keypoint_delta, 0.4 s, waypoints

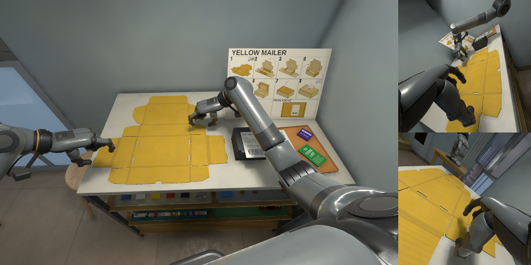R 9 550 509, -21 98 0, -98 -21 2, 37, tips 17 10 116, 27 83 117, 6 43 75, -13 41 67. L -318 476 304, 18 98 11, -79 21 -58, 38, tips 17 -9 116, 27 -83 117, 6 -44 75, -13 -40 66. Base. Head -17 50. Camera 592, 0 77 64, 100 0 0

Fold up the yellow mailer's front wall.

R500500500504500499495498499t500499500i500501500m500500500r500500500 L505569504496502500504499504t500501500i500499501m500500500r500500500 B500500500 E505499
